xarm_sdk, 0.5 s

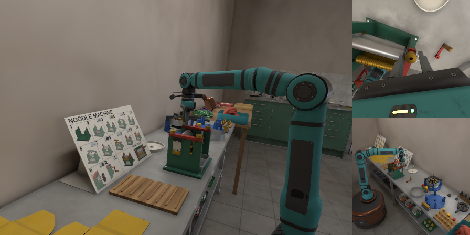R 596 -275 199, 0 0 -100, 48 -87 0, 37. Base. Camera 333 782 455, 28 -94 -21, -95 -30 8
arm.set_servo_cartesian([596.5, -275.2, 198.7, -179.9, 0.0, 29.0])
arm.set_gripper_position(287)
base.move(0.0, 0.0, 0.0)

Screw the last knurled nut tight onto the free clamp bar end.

arm.set_servo_cartesian([596.5, -274.9, 197.9, -180.4, 0.0, 100.9])
base.move(0.0, 0.1, 0.0)
